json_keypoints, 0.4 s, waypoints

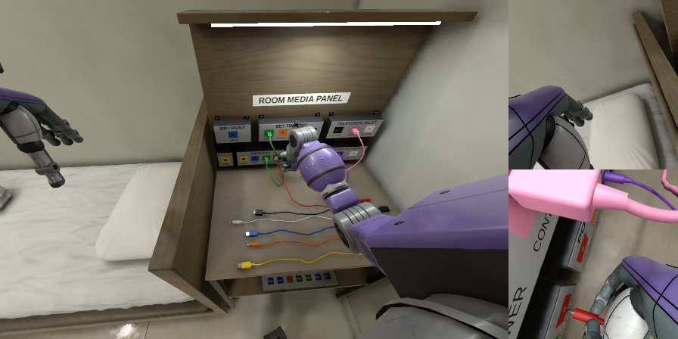R 561 -367 863, 63 43 -65, -29 -64 -71, 0, tips 17 35 107, 18 55 109, 7 46 62, -10 43 55. L 468 153 1187, 0 0 -100, -100 0 0, 96, tips 15 12 123, 21 -106 124, 4 -106 125, -13 -107 122. Base. Head -27 46. Camera 131 -36 1376, 62 -31 -72, -45 -89 0
{"right": {"points": [486.3, -418.5, 941.4, 564.4, -360.2, 870.7, 558.5, -373.3, 856.2], "thumb": [17.5, 34.8, 107.1], "index": [18.5, 54.9, 109.2], "middle": [6.8, 45.5, 62.2], "ring": [-10.0, 43.2, 54.9]}, "left": {"points": [468.1, 152.8, 1307.0, 410.3, 152.5, 1187.0, 526.3, 152.6, 1187.1], "thumb": [15.1, 12.0, 123.1], "index": [21.1, -105.7, 124.2], "middle": [4.0, -106.2, 125.3], "ring": [-12.5, -106.9, 121.5]}, "base": [0.0, 0.0, 0.000], "head": [-0.467, 0.799]}

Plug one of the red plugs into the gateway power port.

{"right": {"points": [488.3, -419.1, 940.8, 567.4, -361.8, 870.4, 561.6, -374.7, 856.2], "thumb": [18.7, 48.2, 99.9], "index": [21.6, 42.0, 100.4], "middle": [6.8, 45.5, 62.3], "ring": [-9.9, 43.6, 55.3]}, "left": {"points": [468.0, 152.8, 1307.4, 410.2, 152.5, 1187.3, 526.2, 152.5, 1187.4]}, "base": [-0.1, 0.0, 0.000]}
